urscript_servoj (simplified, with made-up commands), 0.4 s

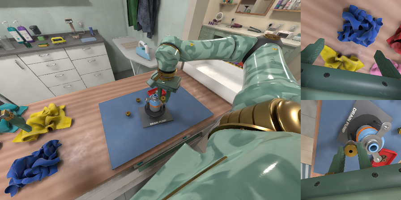R joints 122 75 -109 133 -117 108 -88, 351 -312 182, 0 0 -100, 94 35 0, 26. L joints 108 41 -95 91 135 -112 87, 525 222 206, 0 0 -100, 0 100 0, 110. Torso joints 327. Base. Head -40 46. Camera 132 -52 515, 54 -44 -72, -64 -77 0
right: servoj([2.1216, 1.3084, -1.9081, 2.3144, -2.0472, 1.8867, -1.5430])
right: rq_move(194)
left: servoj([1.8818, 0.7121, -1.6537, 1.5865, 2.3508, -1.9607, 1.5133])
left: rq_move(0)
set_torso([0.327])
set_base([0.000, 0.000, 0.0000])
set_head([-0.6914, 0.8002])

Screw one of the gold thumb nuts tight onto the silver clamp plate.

right: servoj([2.0543, 1.3150, -1.8402, 2.3121, -2.0664, 1.9060, -0.6397])
right: rq_move(255)
left: servoj([1.8815, 0.7112, -1.6536, 1.5846, 2.3507, -1.9608, 1.5124])
set_base([0.000, 0.000, 0.0002])
